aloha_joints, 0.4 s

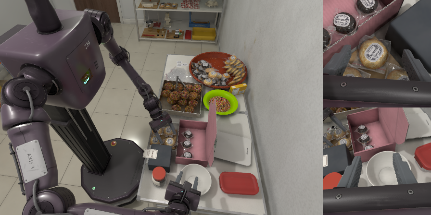R joints 50 50 -56 65 -66 35 -165, 559 -213 239, 12 85 -52, 99 -14 0, 50. L joints -5 31 -40 103 -13 -37 -155, 423 46 75, 50 -40 -76, -62 -78 0, 82. Torso joints 794. Base. Camera 539 -483 971, -17 62 -77, 97 23 -3
[-0.091, 0.535, -0.698, 1.794, -0.220, -0.640, -2.699, 0.75, 0.872, 0.872, -0.980, 1.129, -1.149, 0.609, -2.883, 0.45, 0.794, 0.000, 0.000, 0.000]

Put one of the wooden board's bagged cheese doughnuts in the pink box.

[-0.032, 0.499, -0.708, 1.699, -0.236, -0.604, -2.697, 0.75, 0.871, 0.873, -0.979, 1.131, -1.150, 0.609, -2.883, 0.45, 0.793, 0.000, 0.000, 0.000]
